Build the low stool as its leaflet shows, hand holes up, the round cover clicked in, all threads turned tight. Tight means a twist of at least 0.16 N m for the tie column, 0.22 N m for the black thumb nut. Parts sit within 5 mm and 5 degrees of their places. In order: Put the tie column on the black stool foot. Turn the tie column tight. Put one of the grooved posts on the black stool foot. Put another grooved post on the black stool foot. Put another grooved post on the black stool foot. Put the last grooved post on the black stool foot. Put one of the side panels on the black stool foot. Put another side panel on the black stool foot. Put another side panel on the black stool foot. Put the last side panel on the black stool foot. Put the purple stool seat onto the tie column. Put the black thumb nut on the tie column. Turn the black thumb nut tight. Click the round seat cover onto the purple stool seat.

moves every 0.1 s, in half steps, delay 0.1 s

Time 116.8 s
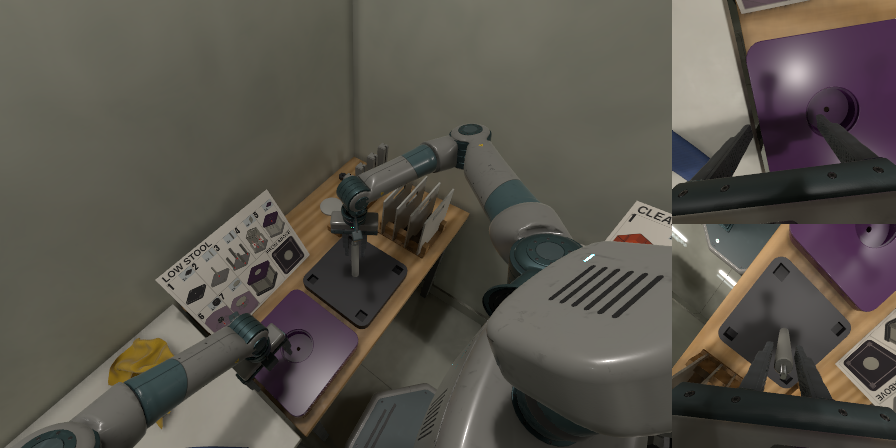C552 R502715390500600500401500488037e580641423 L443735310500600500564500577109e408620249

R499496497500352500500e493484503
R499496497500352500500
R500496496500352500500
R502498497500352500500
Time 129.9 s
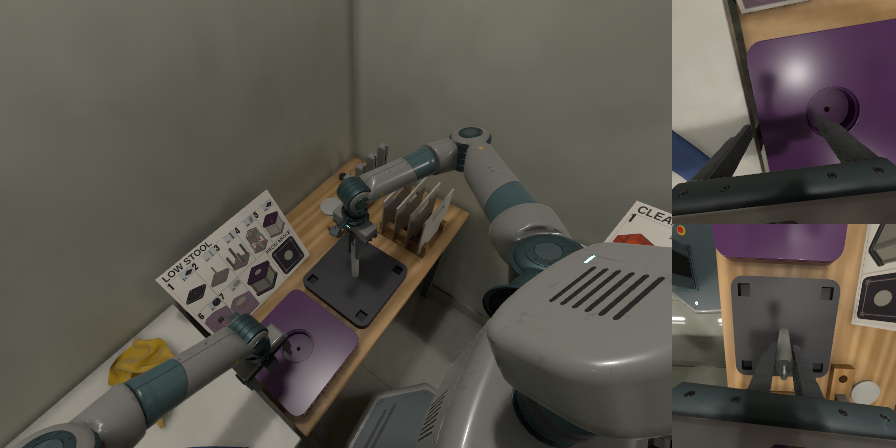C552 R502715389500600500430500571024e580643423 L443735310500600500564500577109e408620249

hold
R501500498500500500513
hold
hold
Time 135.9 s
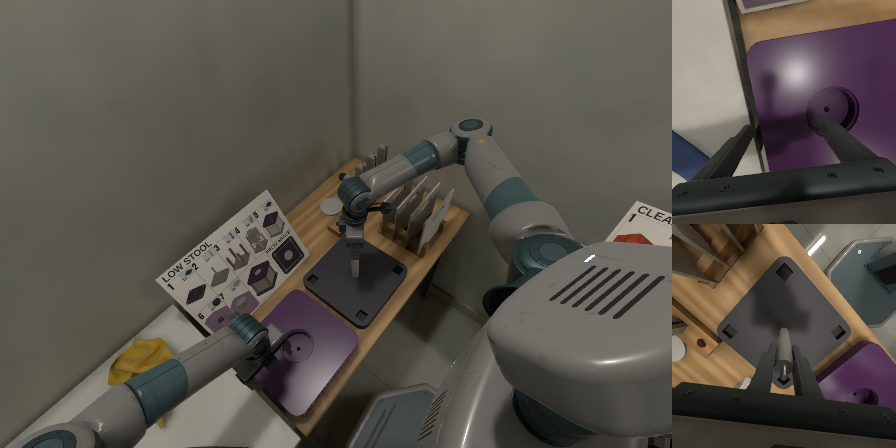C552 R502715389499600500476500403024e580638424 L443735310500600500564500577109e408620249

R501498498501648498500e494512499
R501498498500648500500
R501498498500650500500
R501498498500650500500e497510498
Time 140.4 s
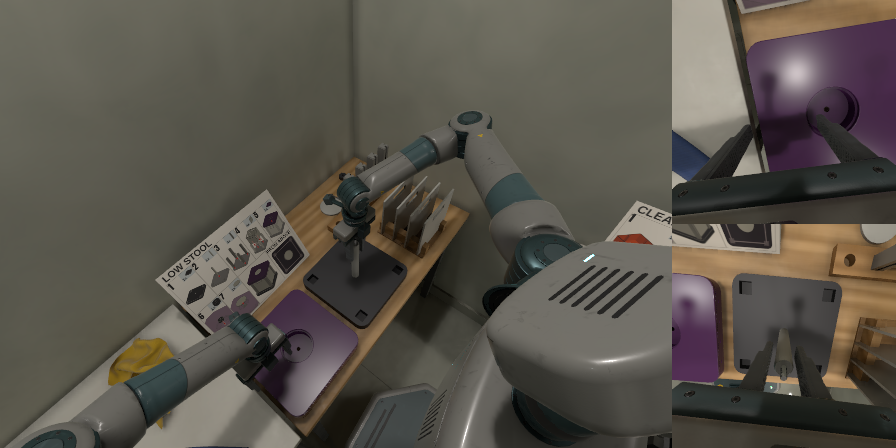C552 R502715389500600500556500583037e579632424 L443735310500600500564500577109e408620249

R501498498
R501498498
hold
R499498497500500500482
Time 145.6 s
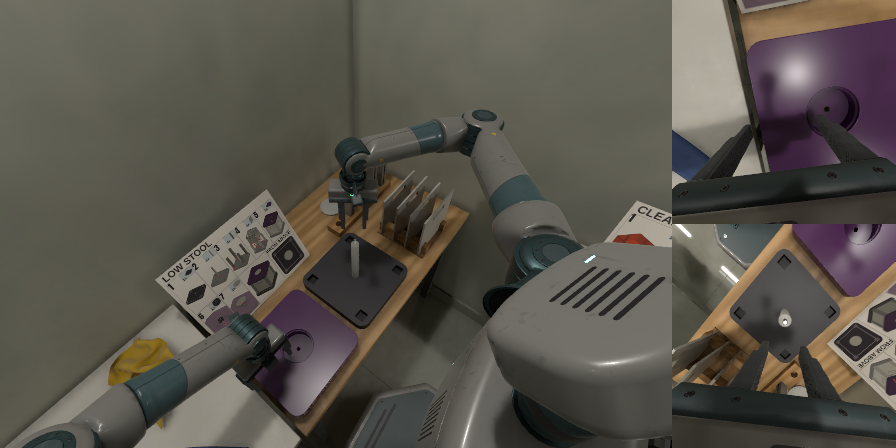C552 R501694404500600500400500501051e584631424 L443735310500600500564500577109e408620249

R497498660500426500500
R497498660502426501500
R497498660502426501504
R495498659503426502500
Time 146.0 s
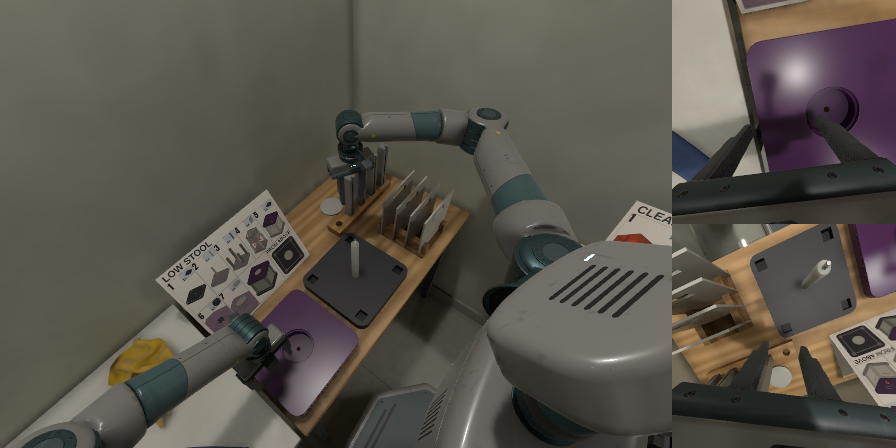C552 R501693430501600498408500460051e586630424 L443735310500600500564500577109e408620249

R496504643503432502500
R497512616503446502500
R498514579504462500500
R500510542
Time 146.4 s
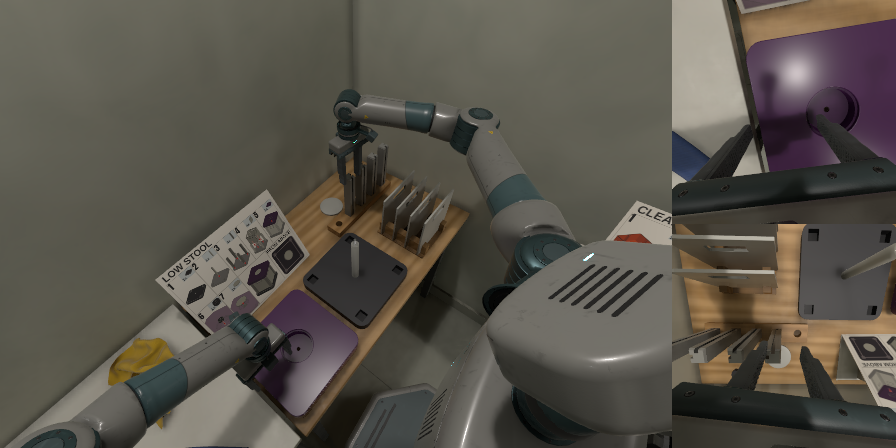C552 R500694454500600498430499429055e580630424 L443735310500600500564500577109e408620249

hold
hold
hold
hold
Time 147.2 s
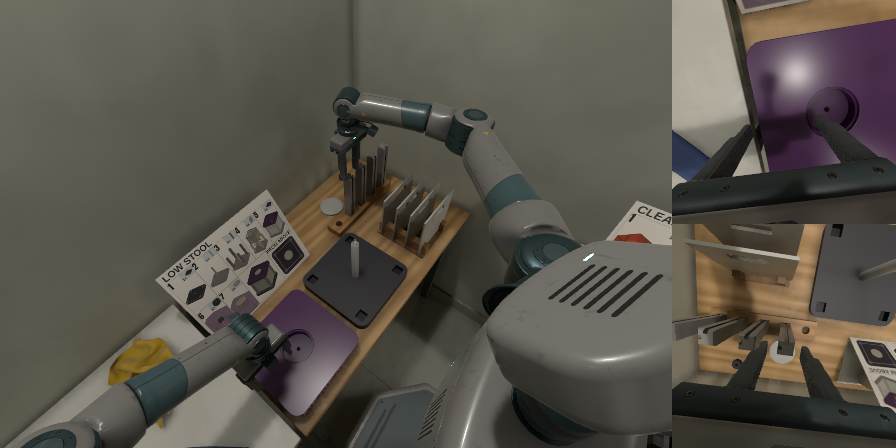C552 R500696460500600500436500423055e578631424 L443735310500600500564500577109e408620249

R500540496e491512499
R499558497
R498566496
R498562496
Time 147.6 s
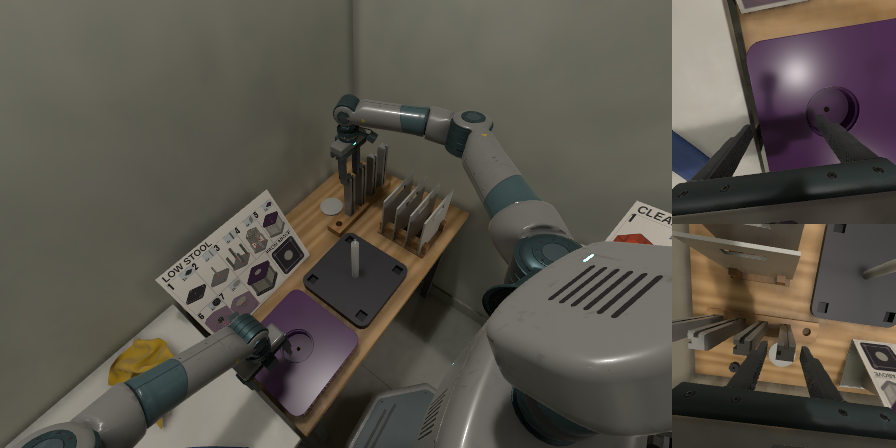C552 R499704460500600500436500423055e577633424 L443735310500600500564500577109e408620249

R500546496
hold
R502508497502500501460
R501500498502500501460
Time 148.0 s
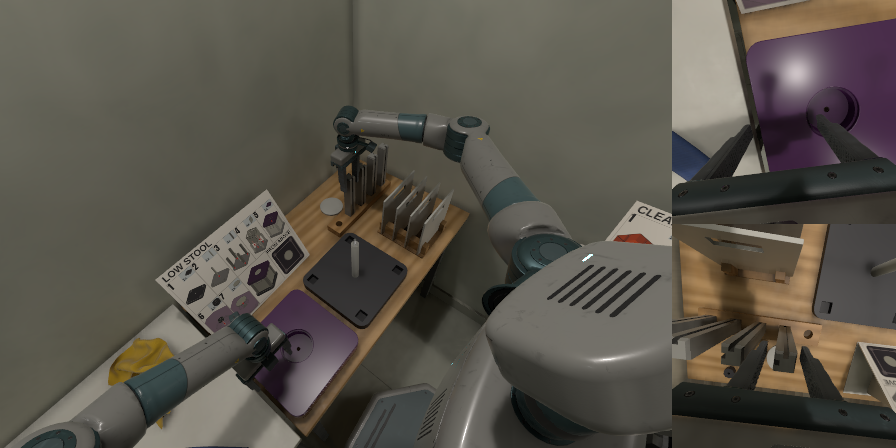C552 R499710460500600500436500423054e577636424 L443735310500600500564500577109e408620249

R499498497500500500460
hold
R499484497
R502460497
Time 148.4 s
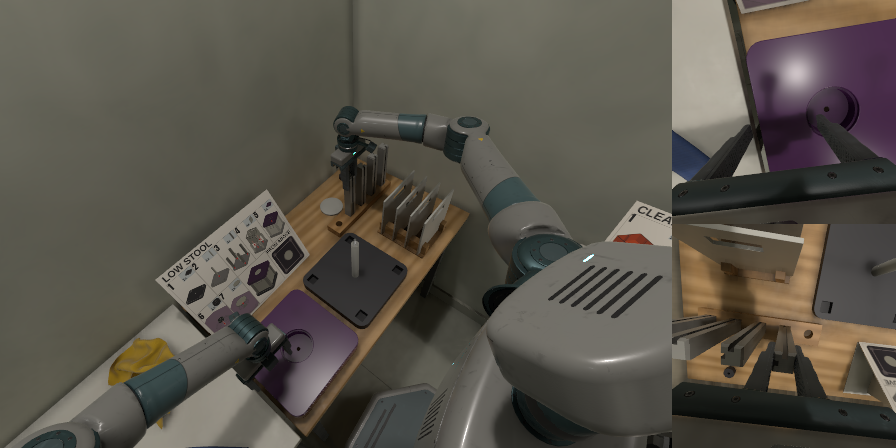C552 R499710460500600500436500423030e577636424 L443735310500600500564500577109e408620249

R503430492502498501500
R505404484502494501500
R512406454500482500500
R523432410500464500500
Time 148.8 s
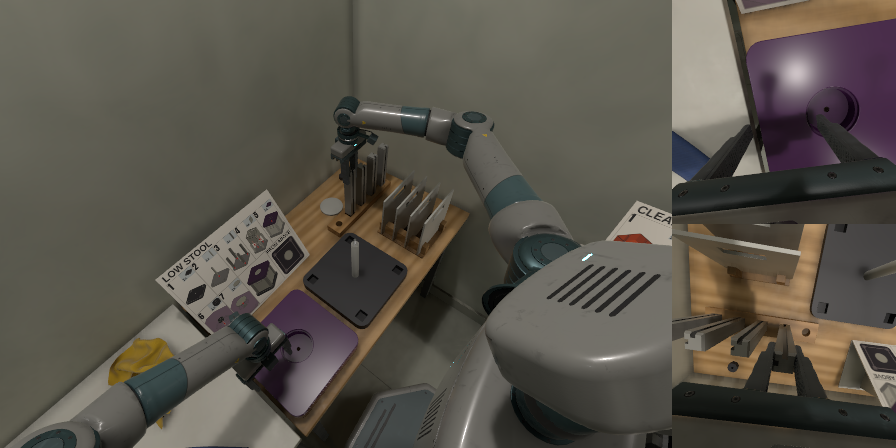C552 R500700459500600501438500422030e578633424 L443735310500600500564500577109e408620249

R534464373498448499500
R542484349498438499500
R545494340498434499500
R547498336498432499500e553494495
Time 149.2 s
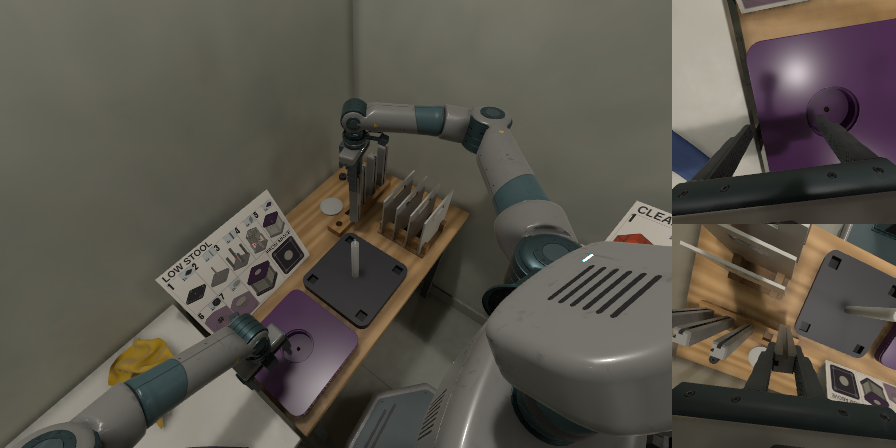C552 R505694440500600501462501408030e588630424 L443735310500600500564500577109e408620249

R547498336497432498500
R546498335497432498500
R542498333496432500500
R539500334496432500500
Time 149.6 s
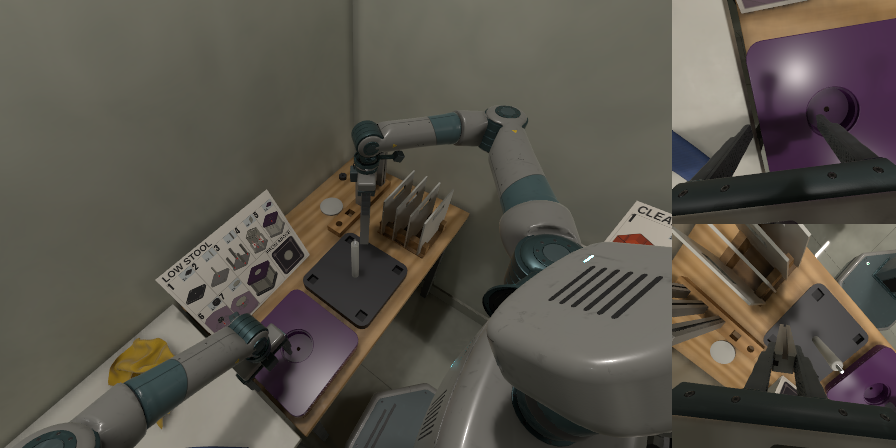C552 R513694410500600501504501400030e597629423 L443735310500600500564500577109e408620249

R526498333497432498500
R505498332498430499500
R481498333498430499500e395514510
R464500334498430499500e358512506
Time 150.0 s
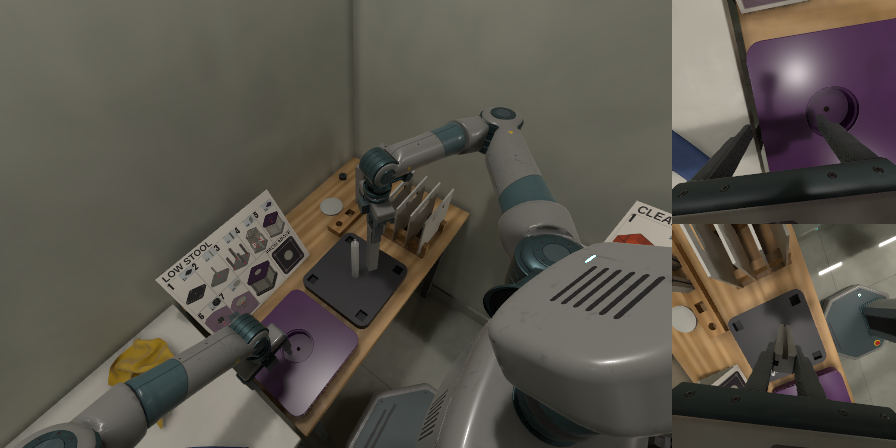C552 R516694387500600501536501407030e594630424 L443735310500600500564500577109e408620249

R455500338498432499500
R453504341498434499500
R460514367498446499500
R474534406497462501500
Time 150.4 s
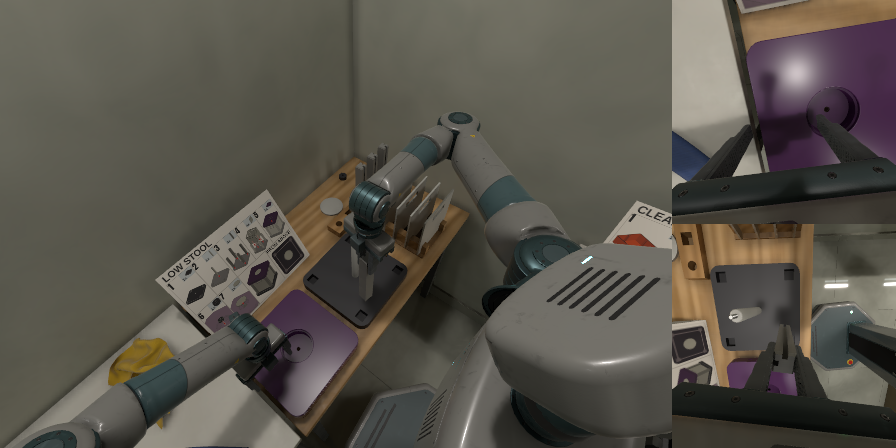C552 R509694362500600501568501427030e570632424 L443735310500600500564500577109e408620249

R487542445497478501500
hold
R499514490
hold
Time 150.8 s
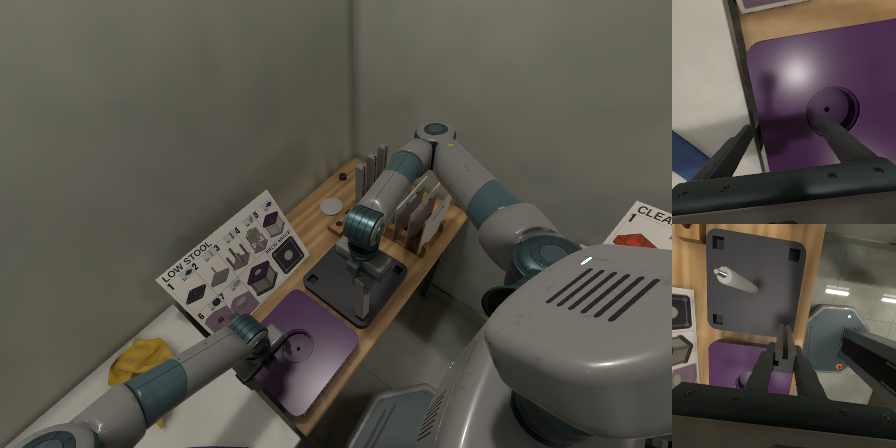C552 R506700353500600500577500437030e556638421 L443735310500600500564500577109e408620249

hold
hold
R501506498
R501514498
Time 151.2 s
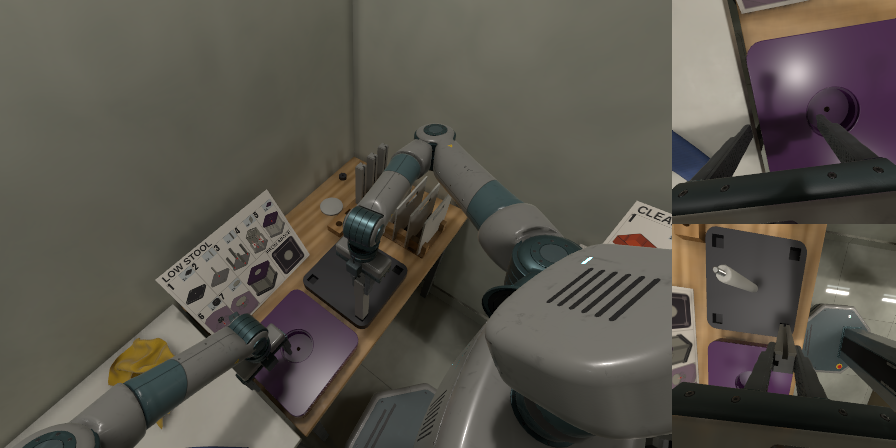C552 R506701353500600500577500437030e556638421 L443735310500600500564500577109e408620249

R501526498
R501532498
R501538498
R502536497
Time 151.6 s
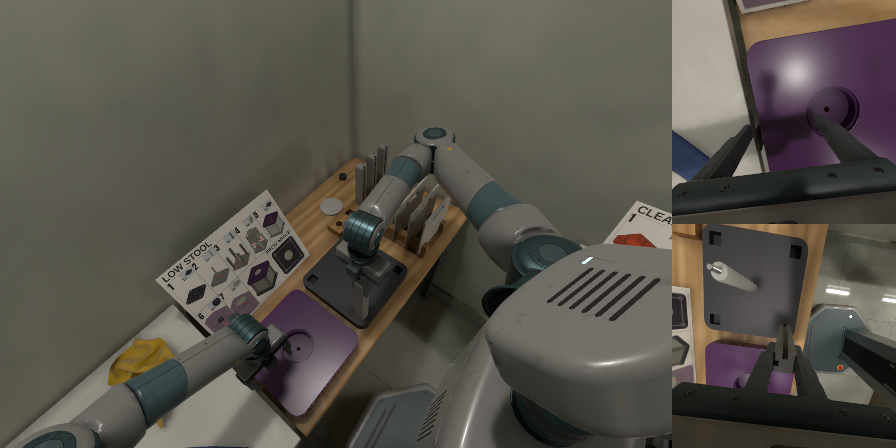C552 R506706353500600500577500437030e557642421 L443735310500600500564500577109e408620249

R501526498
hold
hold
hold
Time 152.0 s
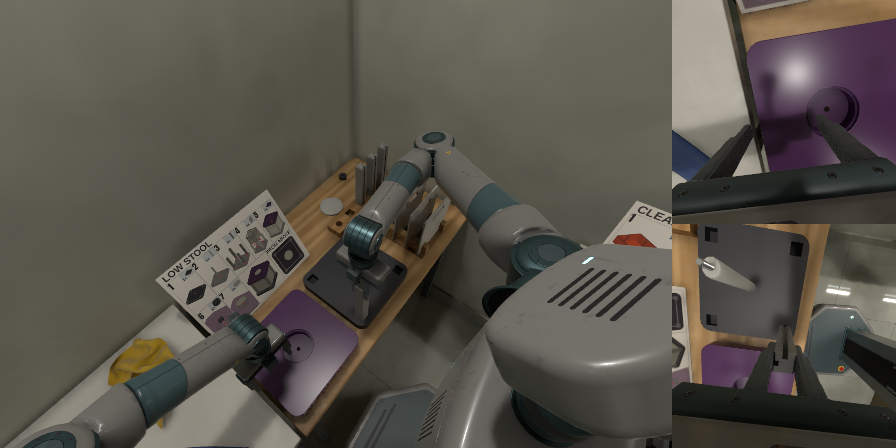C552 R506708353500600500577500437030e557644420 L443735310500600500564500577109e408620249

R501504498
hold
R501506498500500500518 L501498498
hold
hold
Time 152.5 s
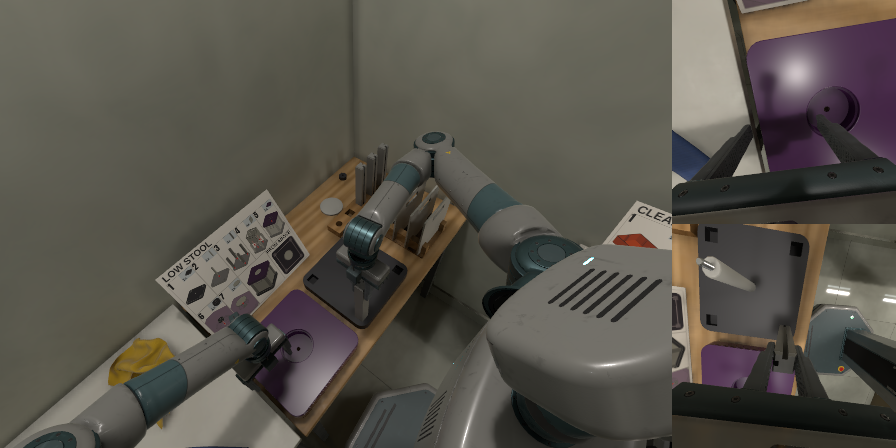C552 R506709353500600500577500437046e557644420 L443735310500600500564500577109e408620249

hold
R502484497e497484501
R502462497
R501434506
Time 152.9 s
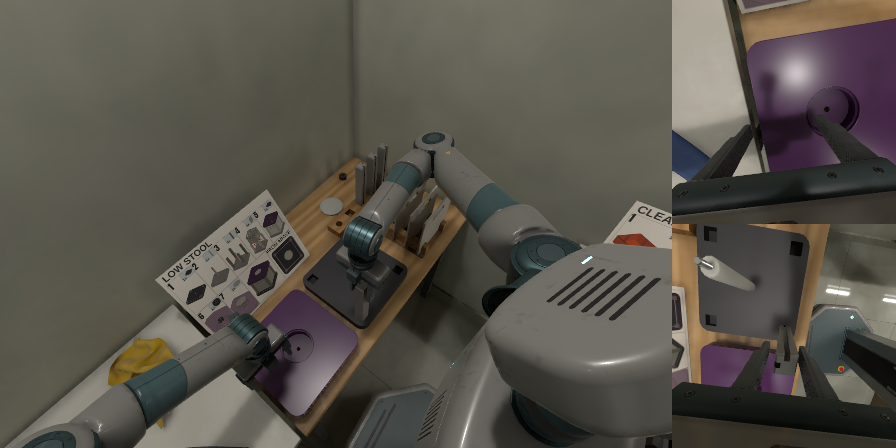C552 R506709353500600500577500437048e557644420 L443735310500600500564500577109e408620249

R501410517
R503410549
R505436588
R509468623500500500503
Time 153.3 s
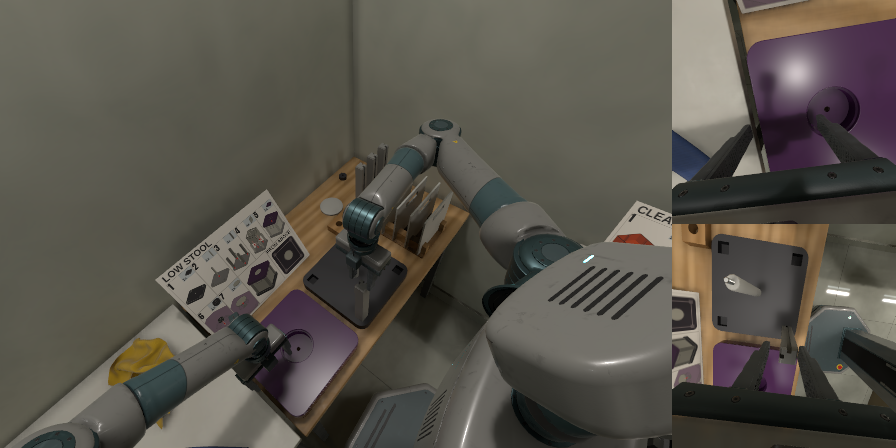C552 R506696357500600500577500437048e559636422 L443735310500600500564500577109e408620249

R509488645
R510496652e615482508
R508498653
R510498652
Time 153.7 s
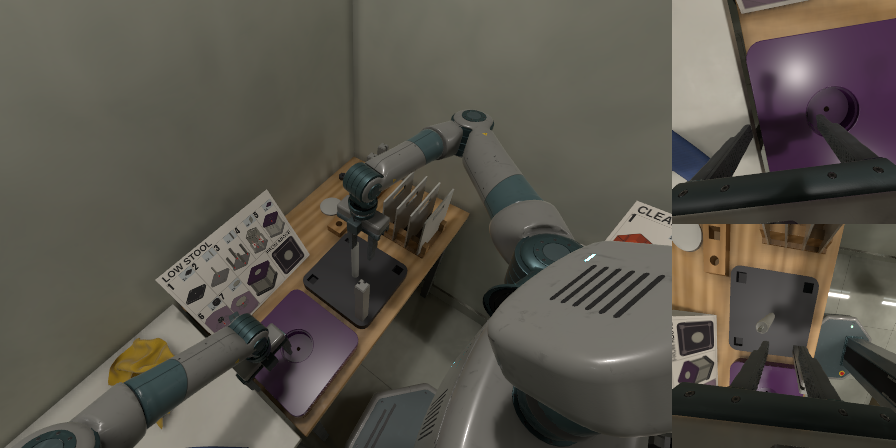C552 R507693383500600499577499437051e582631424 L443735310500600500564500577109e408620249

R510498652
R510498652
R507498652
R507498652503500499503
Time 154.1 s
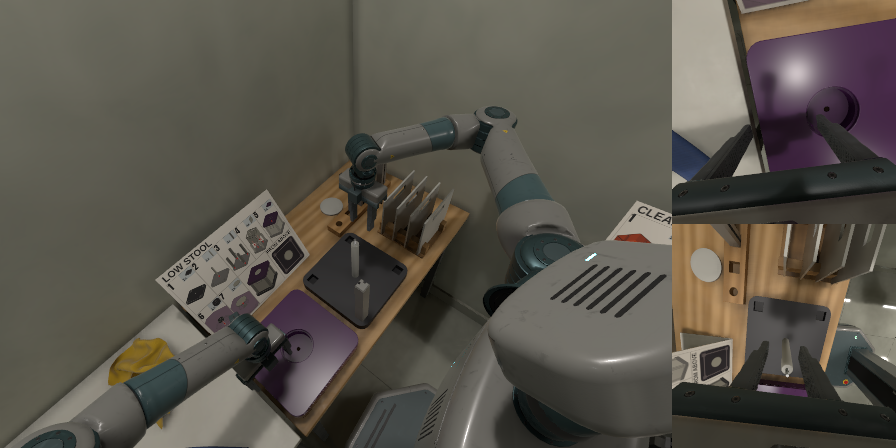C552 R508693405500600499577499437051e591630424 L443735310500600500564500577109e408620249

R507498652
R508498651
R508498651
R508498651e479492503
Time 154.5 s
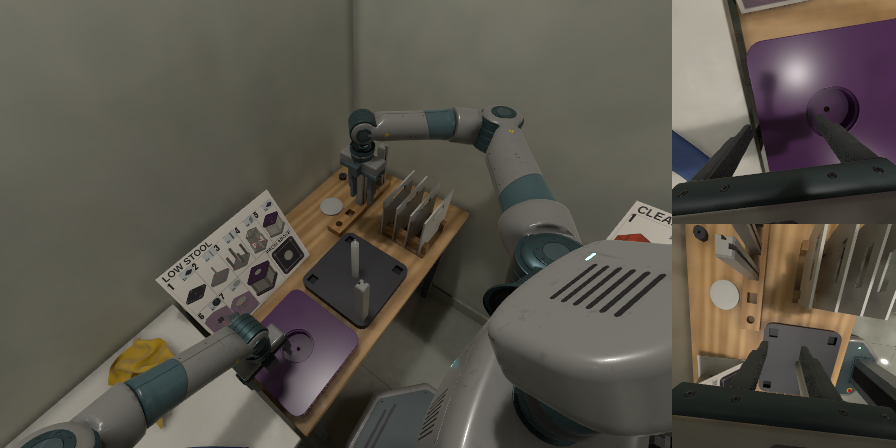C552 R509693431500600499577499437054e594629424 L443735310500600500564500577109e408620249

R507498652
R506498650
R505496647503500502503
R506502631
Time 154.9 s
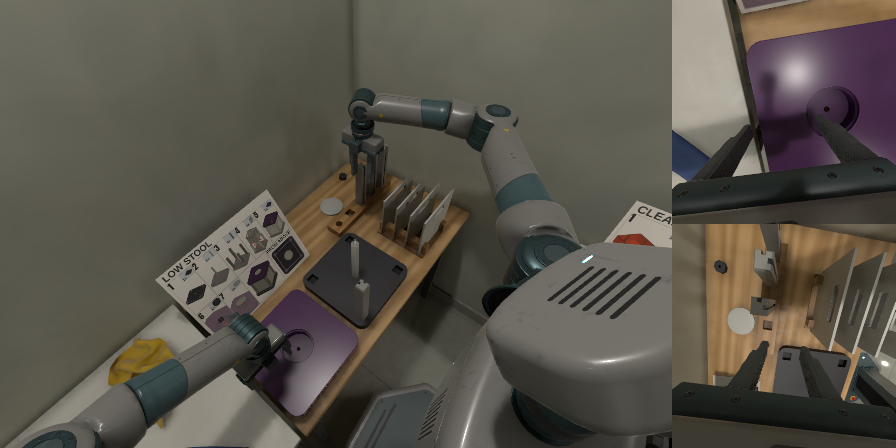C552 R510694456500600499577499437054e591628424 L443735310500600500564500577109e408620249

R505510606
R501514571
R500510538504500498500
hold
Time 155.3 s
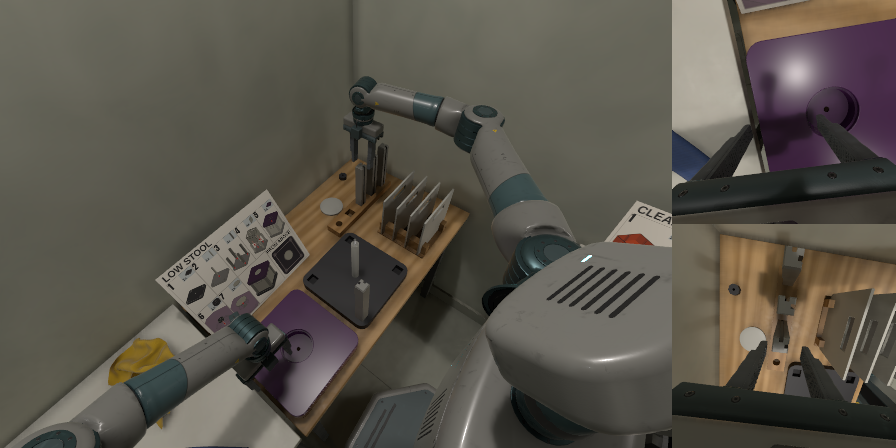C552 R511695473499600499577500437057e583629425 L443735310500600500564500577109e408620249

hold
hold
hold
hold
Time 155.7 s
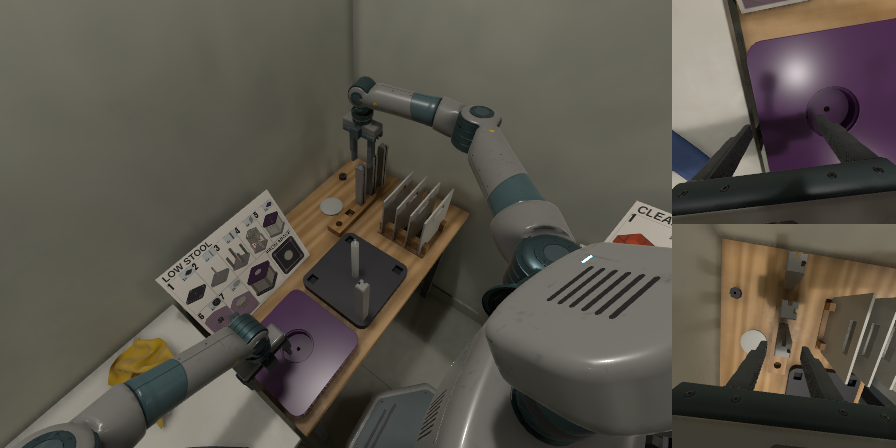C552 R511696474500600500578500437057e581629425 L443735310500600500564500577109e408620249

hold
R498496496
hold
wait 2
R500512496
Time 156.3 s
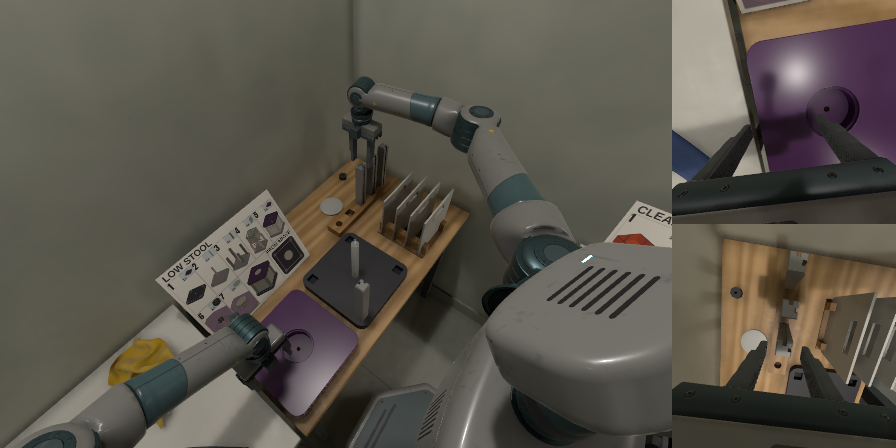C552 R511696474500600500578500437057e581629425 L443735310500600500564500577109e408620249

R499530494
R499552494
R499564494
R500564496
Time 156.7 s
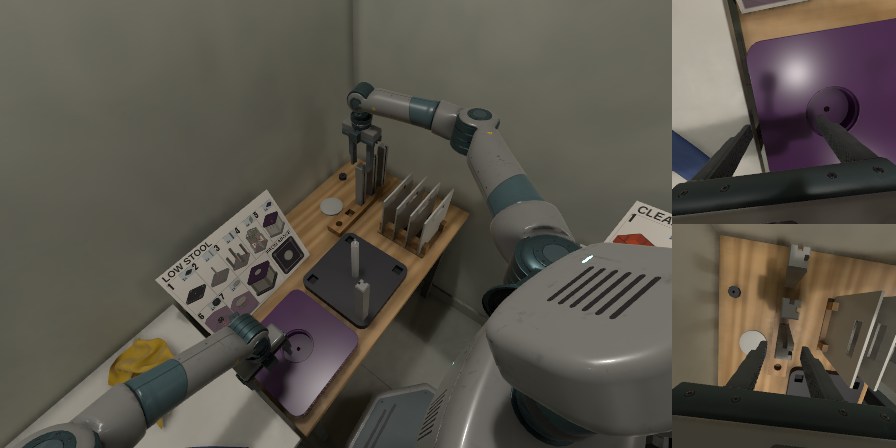C552 R510703473501600500577499437057e581632424 L443735310500600500564500577109e408620249

R500554496
R500534496
R500516496502500501460
R502504497502500501460
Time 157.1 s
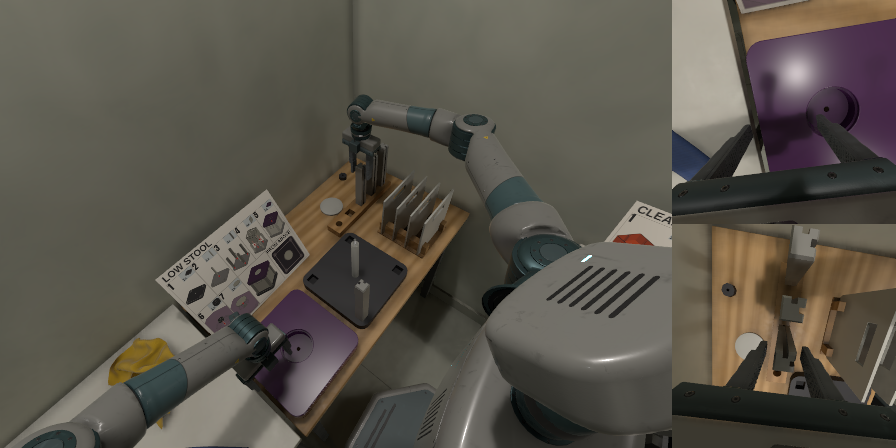C552 R510710473501600500578499437056e580635424 L443735310500600500564500577109e408620249

R502498497500500500460
R501498498500500500490
R499494497500500500490
R499474497500500500490
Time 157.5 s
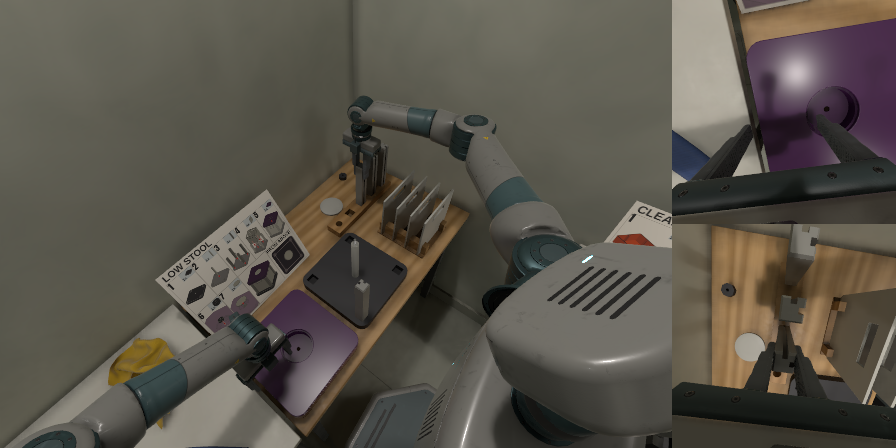C552 R510710473500600500578500437030e580635424 L443735310500600500564500577109e408620249

R500448496
R501418491500506500500
R503404480500518500500
R507420455500544500500
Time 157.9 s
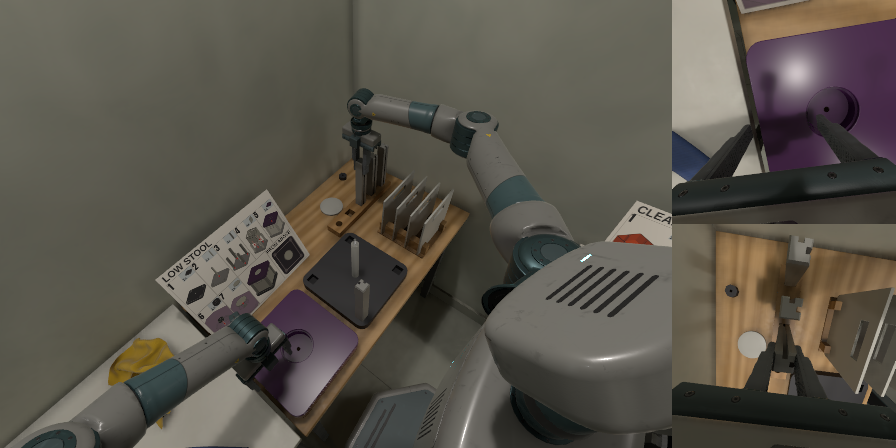C552 R510700472500600500575500434030e582631424 L443735310500600500564500577109e408620249

R512446427500572500500
R516474409500594500500
R517488400500602500500e552492497
R518494396499606502500e547494496
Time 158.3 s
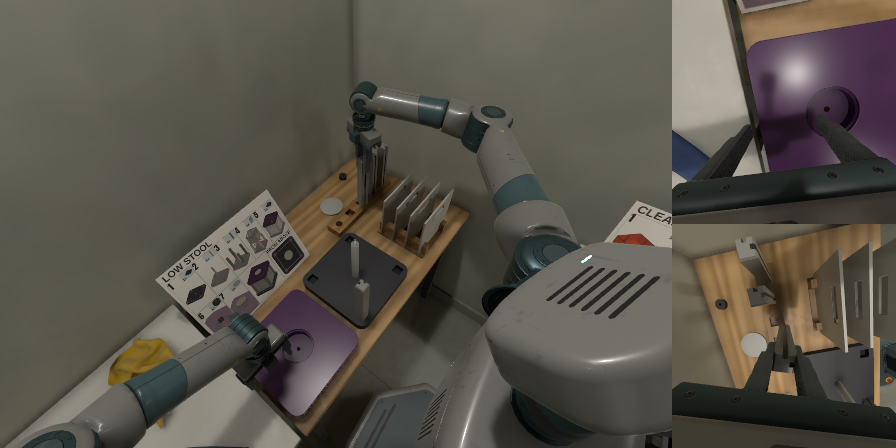C552 R512694460500600501539501408030e590629424 L443735310500600500564500577109e408620249

R516496395499608502500
R519498394497608501500
R520498395497608501500
R524498397498608499500
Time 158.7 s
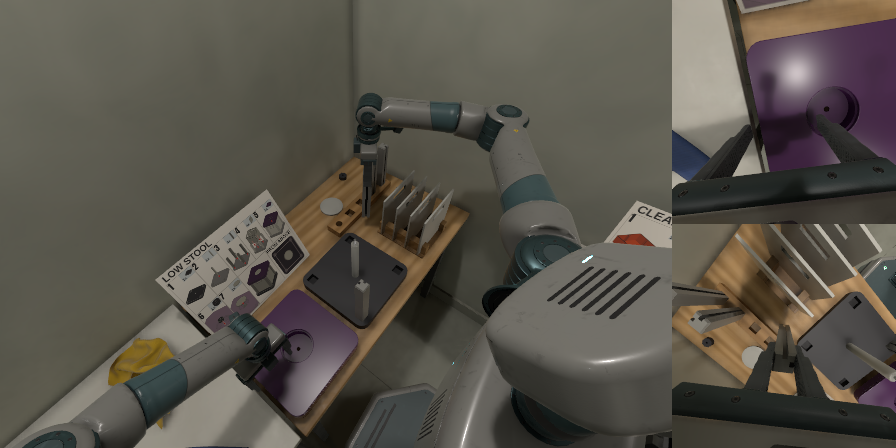C552 R515694444500600501480501402030e599628423 L443735310500600500564500577109e408620249

R527498399498608499500
R535498402498606499500
R541498403500606500500
R545498405500608500500
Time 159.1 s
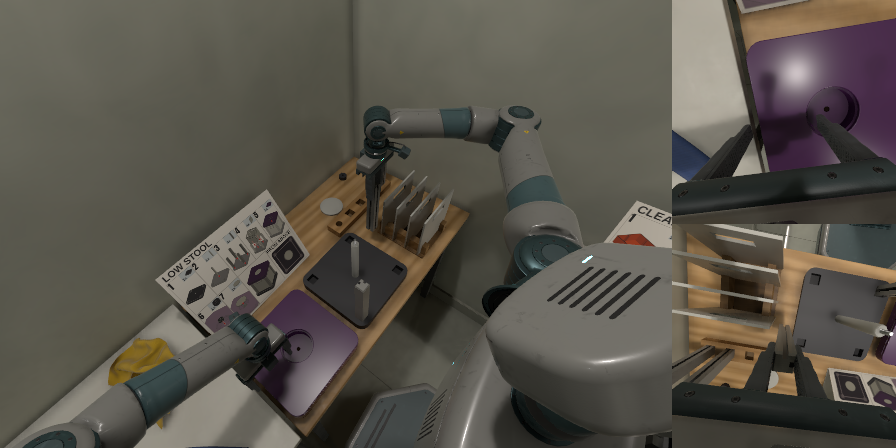C552 R519694430500600501433500425030e604629422 L443735310500600500564500577109e408620249

R546498406500608500500
R548498407497608501500e538492488
R549498406497608501500e541490488
R549498406498606499500
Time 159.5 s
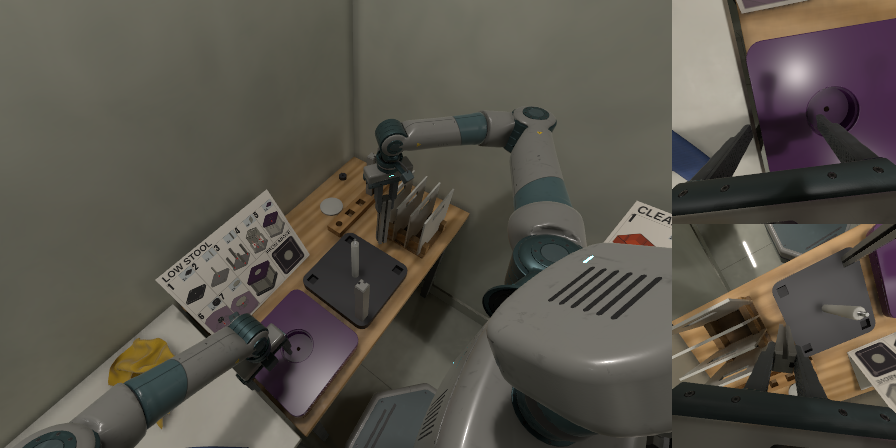C552 R527694416500600501403500477030e611628420 L443735310500600500564500577109e408620249

R551498407498606499500
R550502408498606499500
R548508412500604500500
R537524429500582500500
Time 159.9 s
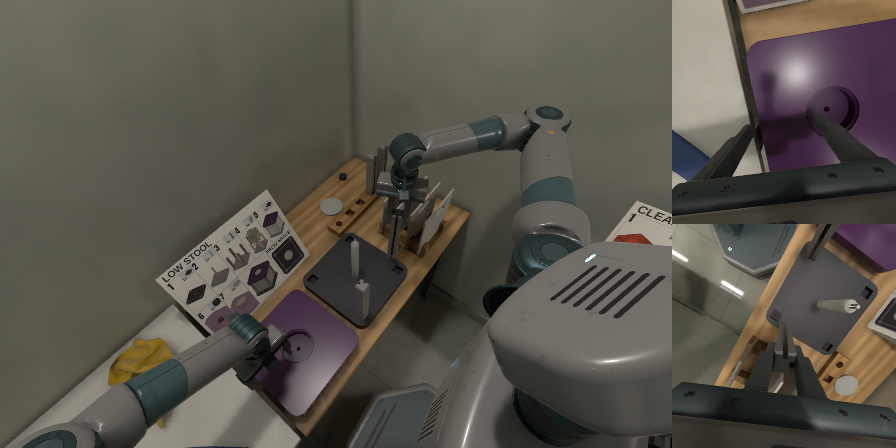C552 R536695399500600500409500542030e619627417 L443735310500600500564500577109e408620249

R526540450498556499500
R512536472
R506522487498512499500
R501506494500504500500
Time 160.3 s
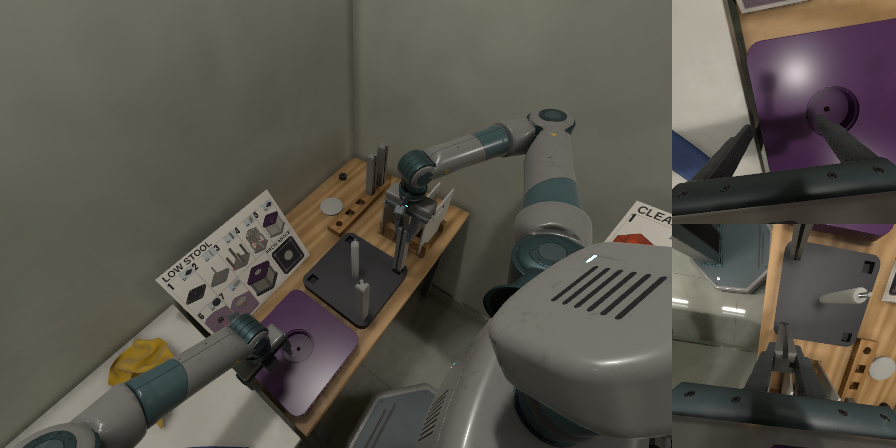C552 R539700393500600500422500562030e621628417 L443735310500600500564500577109e408620249

hold
hold
hold
hold
hold
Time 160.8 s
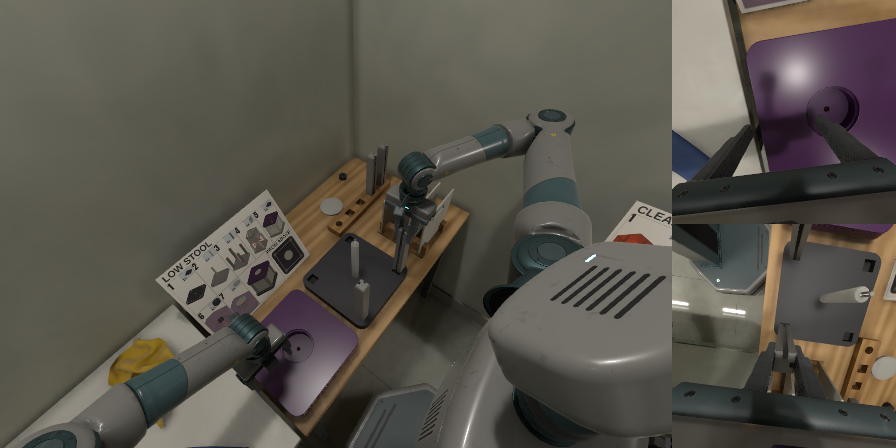C552 R539700393500600500423500563030e621628417 L443735310500600500564500577109e408620249

R501498498
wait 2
R499504497
R498512496
R498522496
R498530496
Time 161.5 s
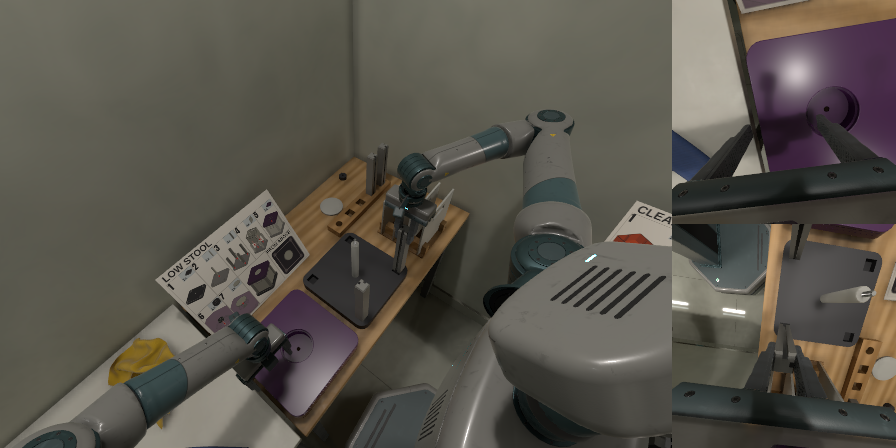C552 R539703393500600500423500563030e620629417 L443735310500600500564500577109e408620249

R499536497
R499536497
R501526498
hold
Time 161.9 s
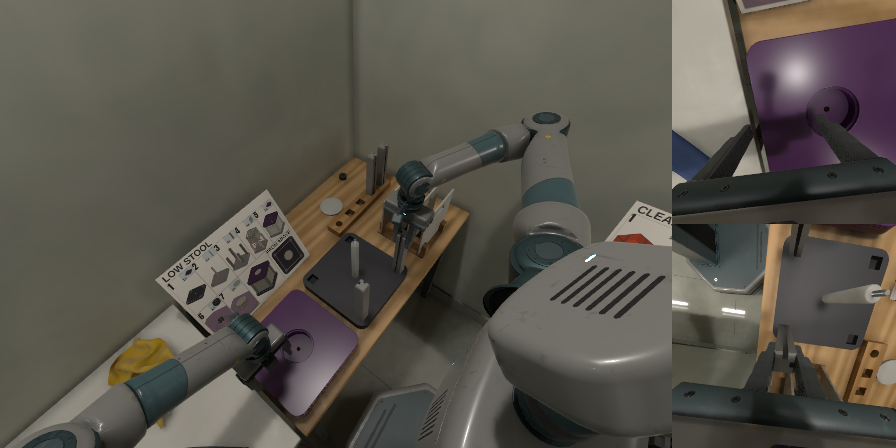C552 R539708393500600500423500563030e620630417 L443735310500600500564500577109e408620249

hold
hold
R502504497500500500518
hold
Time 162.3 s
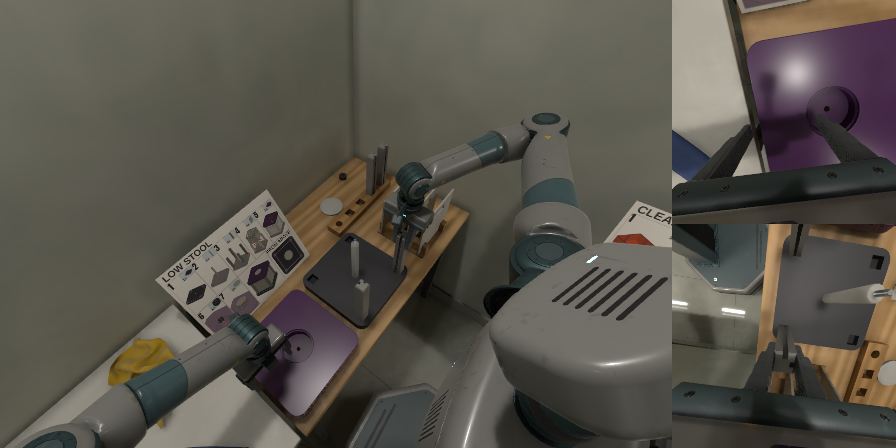C552 R539709393500600500423500563041e620631417 L443735310500600500564500577109e408620249

hold
hold
R499492497
R499474497
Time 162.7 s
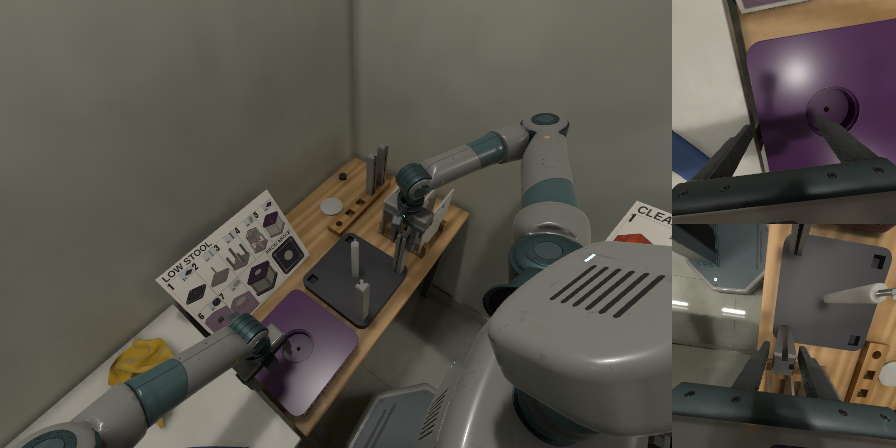C552 R539709393500600500423500563048e620631417 L443735310500600500564500577109e408620249

R498450499
R498422511
R495406530
R488424568
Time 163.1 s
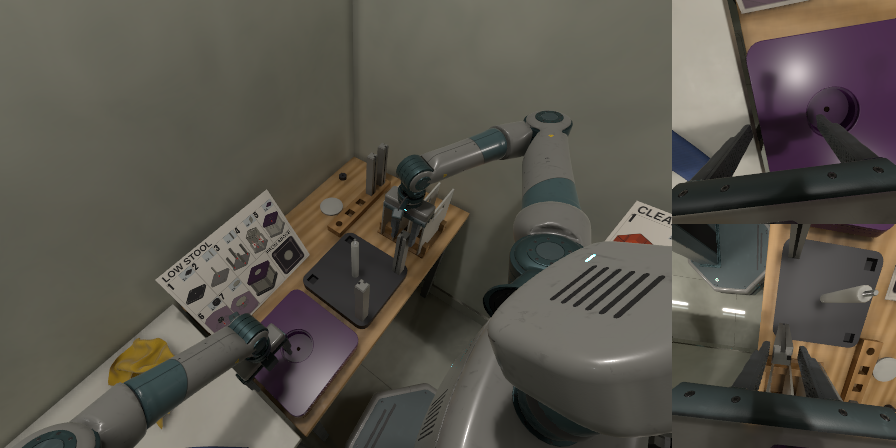C552 R538701394500600500422500563048e620629417 L443735310500600500564500577109e408620249

R480454605500500500503
R477480632e487492506
R474492644e480492509
R474496649e472498511
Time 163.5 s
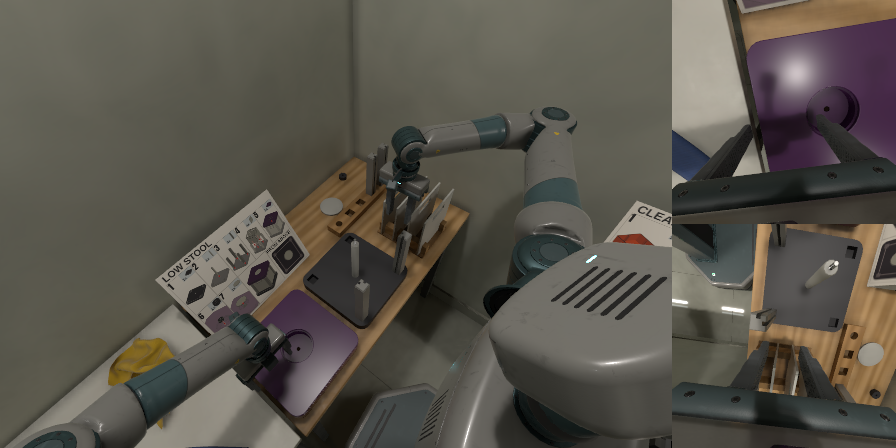C552 R535694414500600499422501563051e620627417 L443735310500600500564500577109e408620249

R476498650
R476500650
R476500650503500499503
R476500650
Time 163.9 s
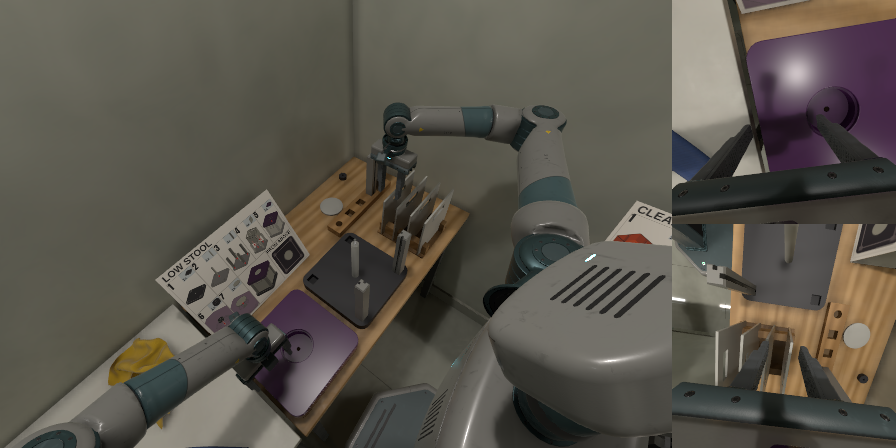C552 R530693439500600498422501563054e613627419 L443735310500600500564500577109e408620249

R475498651
R476498650
R474500649
R475500647
